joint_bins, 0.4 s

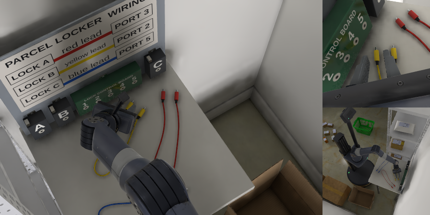R joints -19 63 63 121 -45 99, 715 84 903, 53 -46 -71, -64 -76 1, 30. Torso joints 535. Camera 114 162 2192, 40 -12 -91, -31 -95 -1

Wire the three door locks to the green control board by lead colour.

130 132 123 129 129 125 69 128
